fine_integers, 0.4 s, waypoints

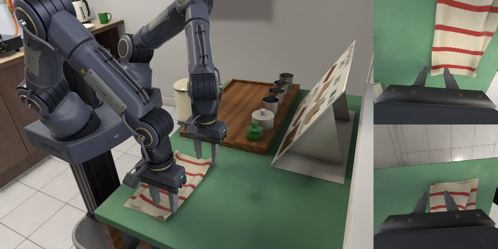R 507 -231 38, -3 -1 -100, -100 -8 3, 41. L 502 -22 39, -3 0 -100, -100 -8 3, 41. Base. Camera 889 -600 571, -53 68 -51, 82 56 -10
50671,-23118,3832,22942,-21100,-251,4120,50215,-2249,3944,22976,-21135,-309,4055,0,0,0

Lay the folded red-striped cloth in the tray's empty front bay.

51000,-23120,1241,23016,-21174,-335,3320,50108,-2245,1421,22882,-21170,-233,3255,21,-8,3
